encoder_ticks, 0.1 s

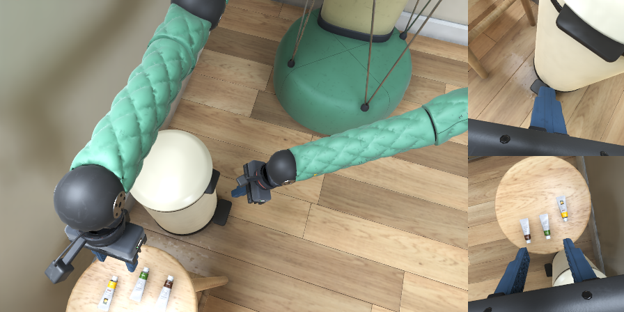R joints 41 17 -12 71 20 -93 6, 983 -357 651, 27 0 -96, 0 -100 0, 48. L joints 38 8 -82 65 45 -33 -5, 696 -224 304, 24 -54 -81, -91 -41 0, 0. Torso joints 555. Camera 1002 -130 1314, -38 -12 -92, -31 95 0
2511,2238,1910,2855,2275,991,2113,48,2481,2140,1113,2787,2557,1673,1987,0,555

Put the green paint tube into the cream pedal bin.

2522,2241,1911,2871,2278,965,2115,48,2482,2143,1116,2795,2554,1667,1991,0,530
